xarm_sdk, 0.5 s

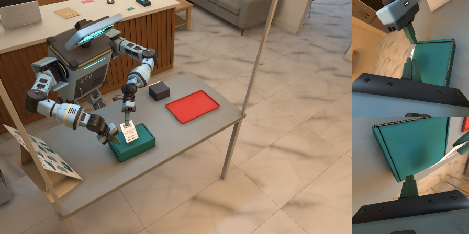R 614 -258 963, 29 40 -87, 27 84 47, 0. L 586 -158 1018, 48 -66 -58, -63 20 -75, 0. Base. Camera 1468 -903 2178, -42 58 -70, 79 61 4
right.set_servo_cartesian([614.4, -257.5, 963.3, 151.6, 7.7, 158.2])
right.set_gripper_position(0)
left.set_servo_cartesian([585.7, -158.2, 1017.8, -128.1, -18.6, -129.9])
left.set_gripper_position(2)
base.move(0.0, 0.0, 0.0)

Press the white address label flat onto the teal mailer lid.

right.set_servo_cartesian([620.3, -234.5, 955.6, 151.6, 7.7, 158.2])
left.set_servo_cartesian([574.2, -152.2, 960.7, -125.8, -17.7, -130.4])
left.set_gripper_position(4)
base.move(0.2, 0.0, 0.0)
